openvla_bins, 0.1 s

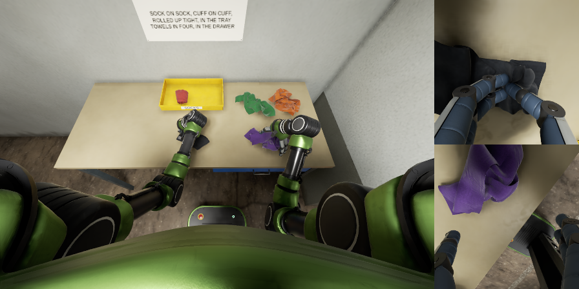R 275 -13 792, 0 45 89, 61 71 -36, 126, tips 0 -75 145, 12 74 147, -12 74 146. L -185 -52 953, -10 42 90, -93 -36 6, 0, tips 0 7 145, 12 -6 147, -12 -5 147. Base. Head 0 63. Camera 1674, 0 -45 -89

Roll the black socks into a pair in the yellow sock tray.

128 128 128 128 128 128 255 128 128 128 128 128 128 128 128 128 128 128 128 128 128 127 0 128 128 128 128 128 128 128 128 128 128 128 128 128 128
